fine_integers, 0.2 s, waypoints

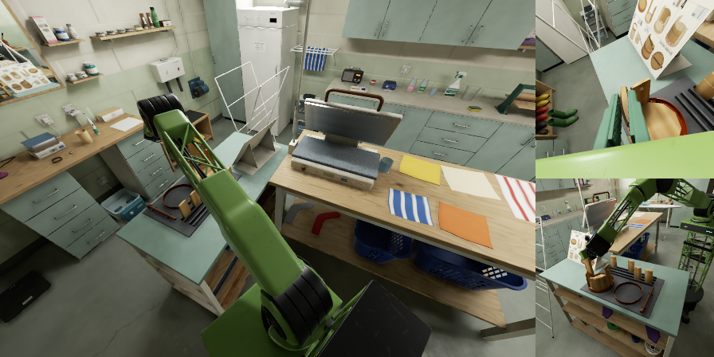R 1128 -197 270, 9 -81 -58, -99 -11 0, 12. Base. Camera 2 141 952, 54 -47 -70, -66 -75 0
112774,-19745,27048,17502,-15653,9055,1191,0,0,0

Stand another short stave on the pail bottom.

115277,-18896,26930,17219,-15814,9050,711,-24,4,-3
